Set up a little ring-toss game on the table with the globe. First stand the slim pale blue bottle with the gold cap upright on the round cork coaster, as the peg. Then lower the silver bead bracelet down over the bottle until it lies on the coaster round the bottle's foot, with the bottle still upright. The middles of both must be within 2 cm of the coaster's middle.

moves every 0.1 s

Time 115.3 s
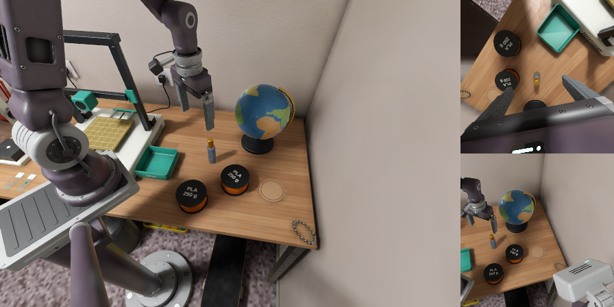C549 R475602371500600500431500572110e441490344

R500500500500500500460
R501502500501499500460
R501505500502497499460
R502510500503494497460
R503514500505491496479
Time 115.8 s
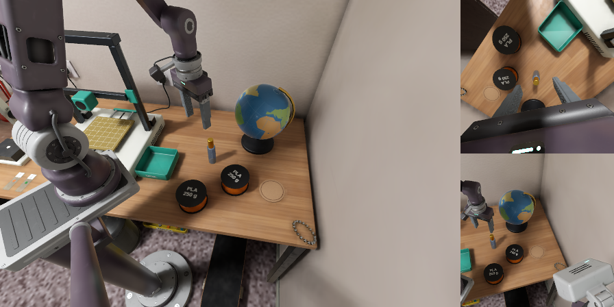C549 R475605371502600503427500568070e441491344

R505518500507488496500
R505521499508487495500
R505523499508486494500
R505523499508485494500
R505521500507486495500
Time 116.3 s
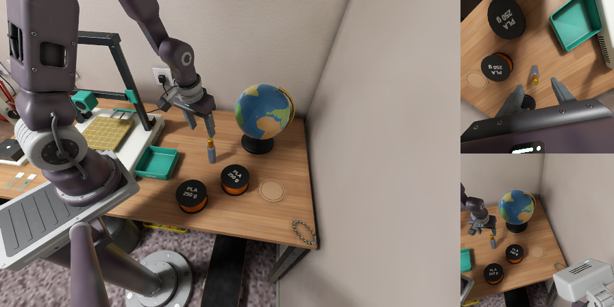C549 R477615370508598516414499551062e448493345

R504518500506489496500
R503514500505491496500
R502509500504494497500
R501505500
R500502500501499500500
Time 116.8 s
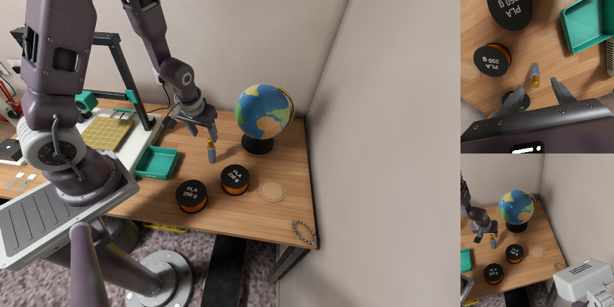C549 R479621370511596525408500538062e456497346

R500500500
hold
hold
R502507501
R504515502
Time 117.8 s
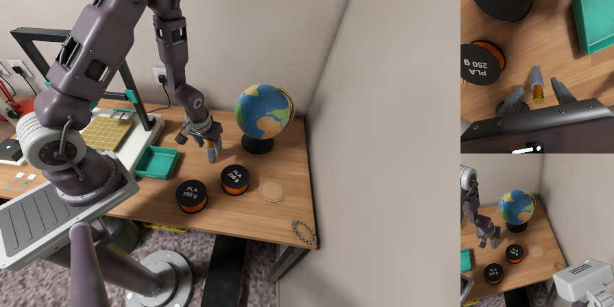C549 R482639374510596526408500538062e468512358

R503528507
R502519505
R502511503500500500460
R501506502500500500460
R500503501500500500460
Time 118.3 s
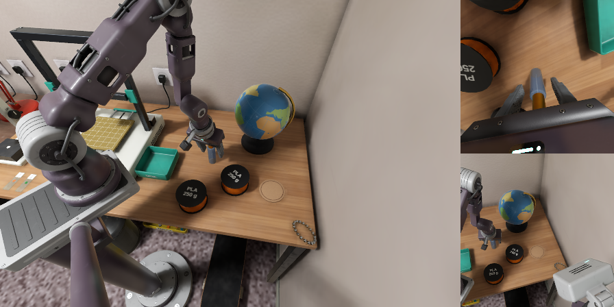C549 R483648376510596525408500538062e471522363

hold
hold
R500500500500500500473
hold
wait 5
R500492500
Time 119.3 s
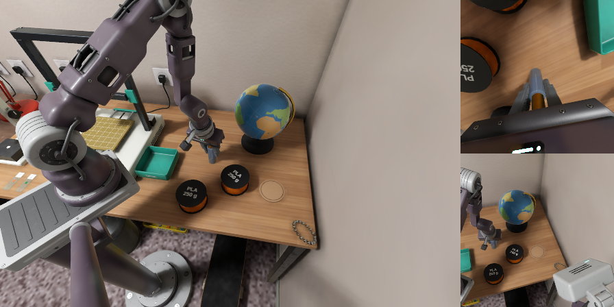C549 R483648376510596525408500538029e471522363

R500482500
R501468500
R503458498
R512454492500499500500
R523457485500498500500
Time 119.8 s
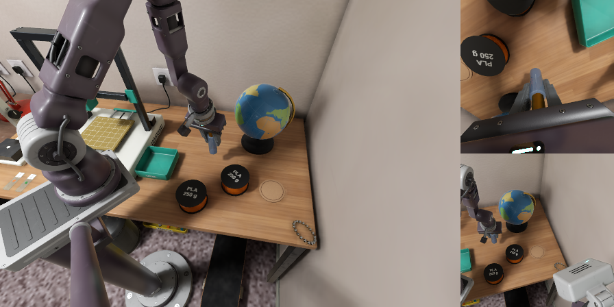C549 R486630374510596525407500537029e465507353

R536470478500497500500
R544484473500497499500
R548494470500497499500
R549498470501497499500
R549499469500496500500
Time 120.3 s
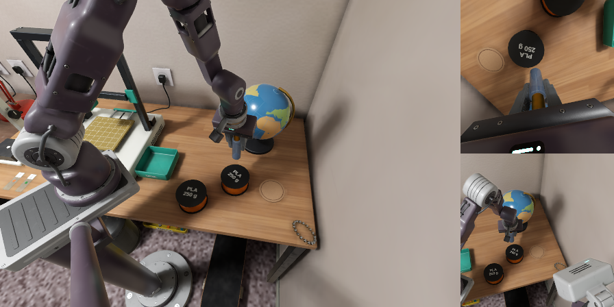C549 R508624361508596526405500532029e475504329

R550499469500496500500
R550499469500497499500
R548502470500497499500
R543511473500497499500
R537521477
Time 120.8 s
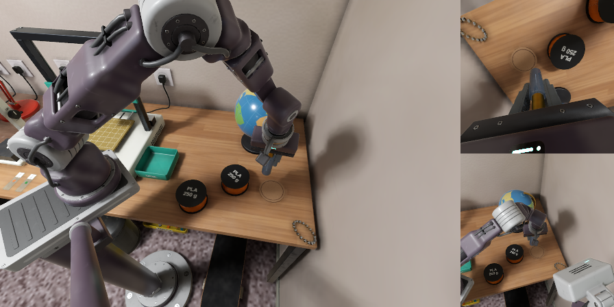C549 R531626346506596527403499526029e487515309

R525532485500499499500
R513536492
R505531497
R501521500
R500510501
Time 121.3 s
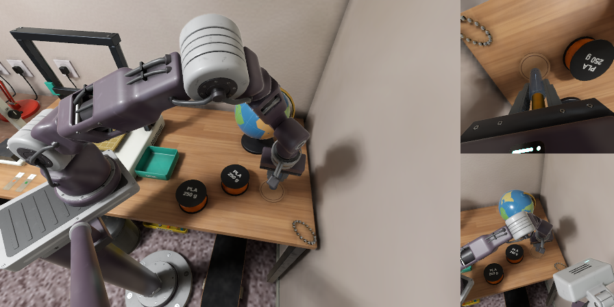C549 R536640343507596527403500525029e495528307

hold
hold
R500505500
R501510500
R501513500
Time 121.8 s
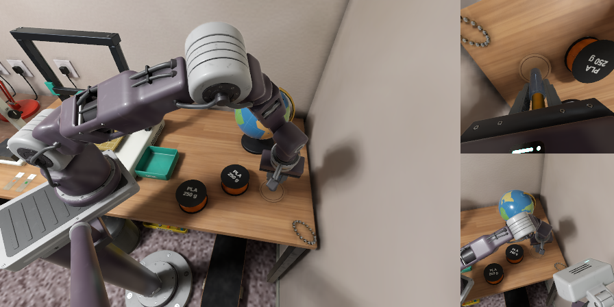C549 R537643343507596527403500525029e496530307

R501512500
R500509500
R500507500500500500533
hold
hold
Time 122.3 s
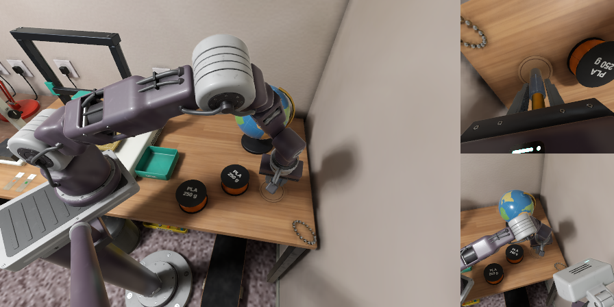C549 R537647343507596527403500525045e497533308

hold
hold
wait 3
R498497492498497500500
R496494483496495499500
R496492473492492498500
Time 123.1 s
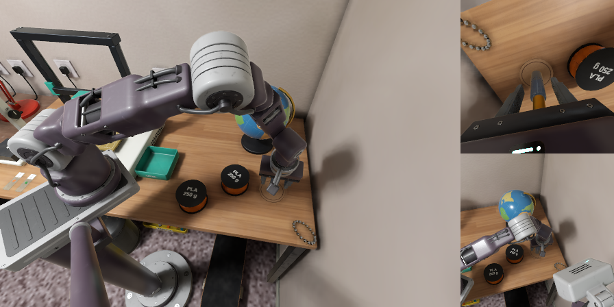C549 R536646340506597524402501522062e497532307

R497493469490489498500
R501494470487487498500
R505496473486486497500
R509498477485486497500
R511500479486486497500
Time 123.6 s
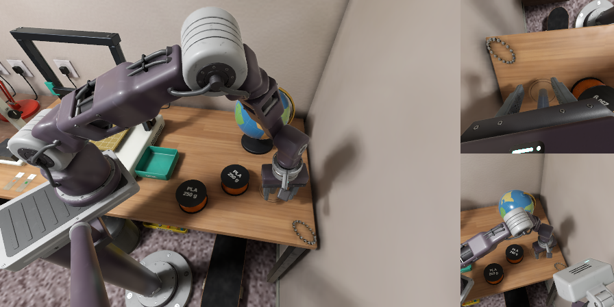C549 R537643326508600505400508499062e495527311

R513501481486485497500
R513501484486485497500
R514502484485485497500
R514502485485486497500
R515501485486486497500
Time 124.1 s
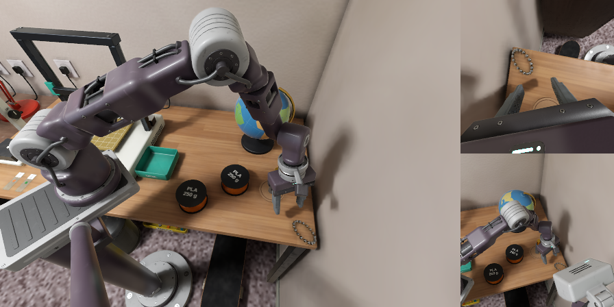C549 R544644317514598484404508472062e496530320

R515501485486486497500
R515501485486486496500
R515501486486486496500
R514500487487487497500
R512501488488488498500
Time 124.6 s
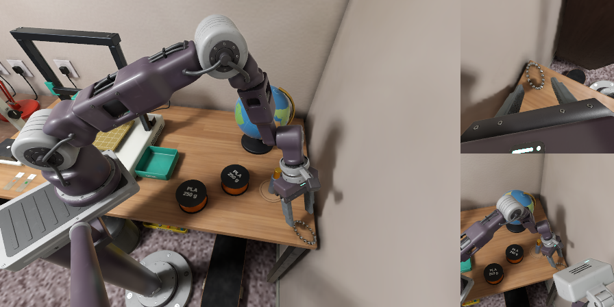C549 R551645310524591466414503448062e496534331

R509500492491491498500
R506500495494494498500
R503500498
hold
hold
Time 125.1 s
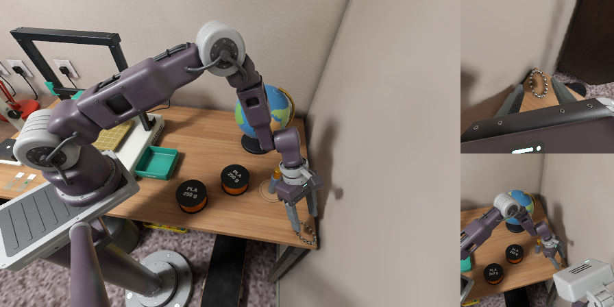C549 R554645307530587460420500440062e495536337

hold
R501506497
R502513494
R504520492500501500500
R505524492
R505522494
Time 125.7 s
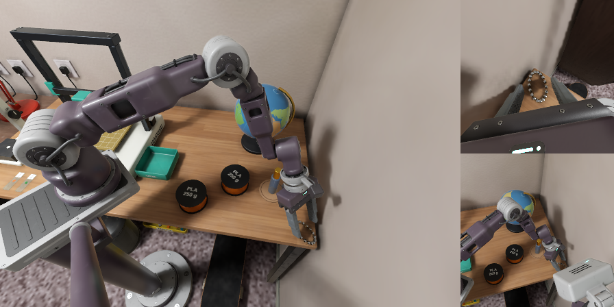C549 R555652305529587460419500441062e498543336

R504517497
R502511499
R501506500500500500479
R500503501
R500502501
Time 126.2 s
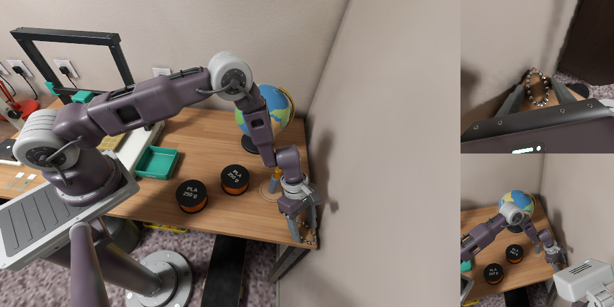C549 R556657304529587460419500441057e499548336

hold
R500501500
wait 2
R496493501
R492484503500499500500e494482506
R487471508500498500500e488469510
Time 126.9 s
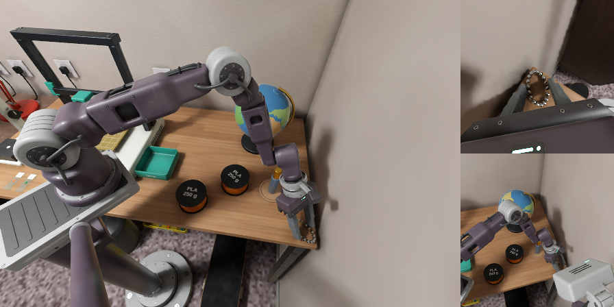C549 R555654304530587460420500441050e498545338

R484461514500497500500e483460511
R484455523500496500500
R486454531499494501500
R487454535499494501500
R487455536500494501500
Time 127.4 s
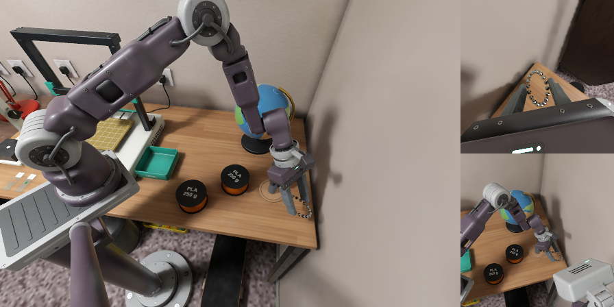C549 R548635315533586462424500435050e488525342

R484462540500494500500
R482472542500494500500
R480486542500496500500
R480497539500497501500
R485506528500498501500
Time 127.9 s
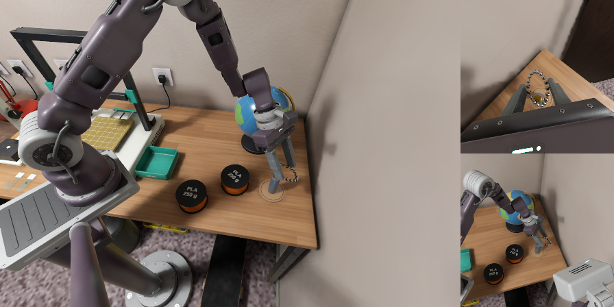C549 R539621336536586465430500428050e477514348

R491510516
R496508506
hold
hold
hold
R501505500
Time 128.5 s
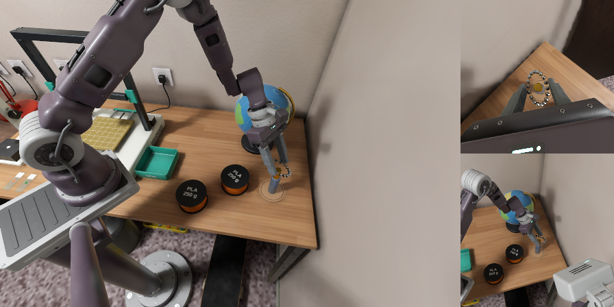C549 R537624340536587466431500428050e476516351

R501512500
R500516500
R500517500
R500518500
R500517500
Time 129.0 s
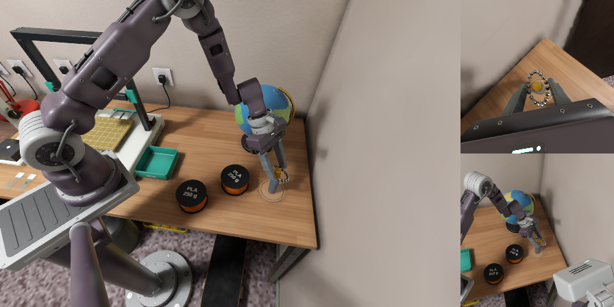C549 R537632340536587466431500428050e478521355

R500514500
R500510500
R500509500
R500509500
R500513500
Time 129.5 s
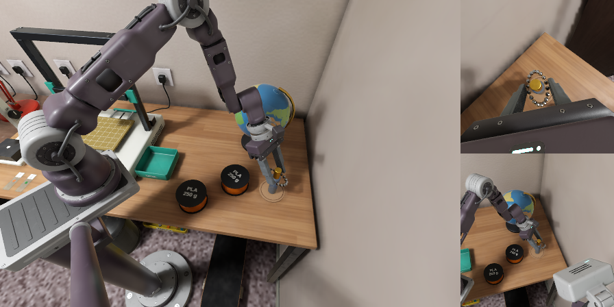C549 R537638340536587466431500428050e479526358

R499519500
R500522500e503519511
R500523500e504520510
R500523500e503521510
R500523501e502521510
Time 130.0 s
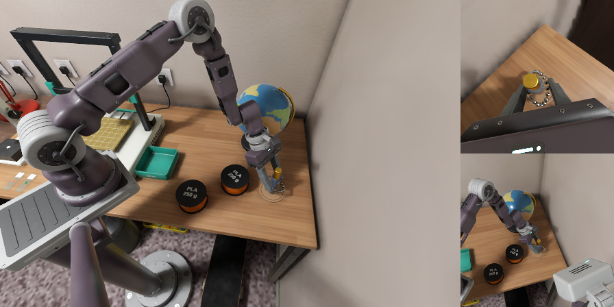C549 R537648340536587466431500428050e481535363

R500520501e502518507
R500515500
R500510501
R500507500500500500518
hold
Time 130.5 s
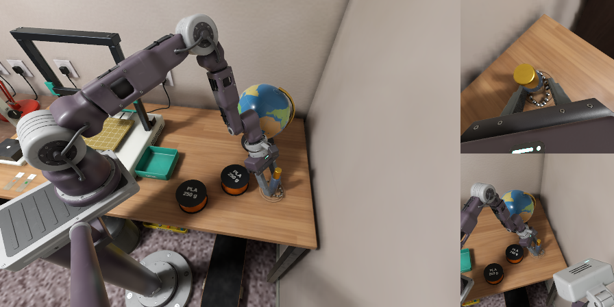C549 R537656340536587466431500428050e482542365

hold
hold
hold
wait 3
R499493502
R496484504
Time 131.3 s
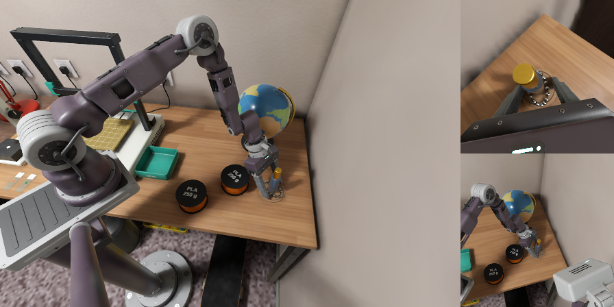C549 R537655341536587466431500428068e482541365

R493471507
R489462508
R482456508
R477454508
R477456506
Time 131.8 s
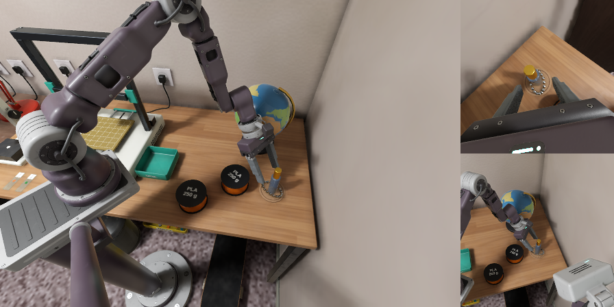C549 R530636345536587466431501427068e474523362

R479462505
R485473503
R490483502
R495491501
hold
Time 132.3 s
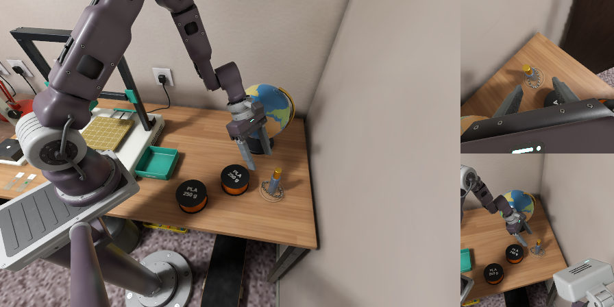C549 R523623346536587466431500427068e467512357

hold
hold
hold
hold
hold
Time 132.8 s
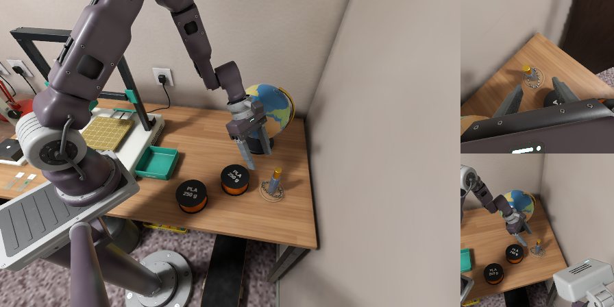C549 R523623346536587466431500428068e467512357

hold
hold
hold
hold
hold
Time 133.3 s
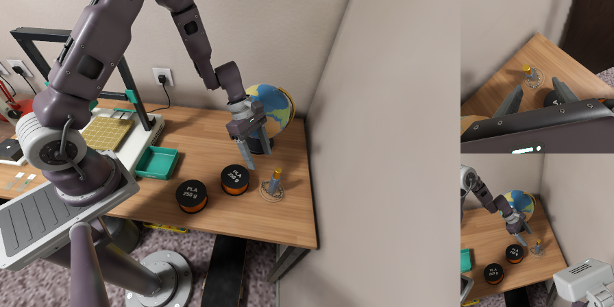C549 R523623346536587466431500428068e467512357

done
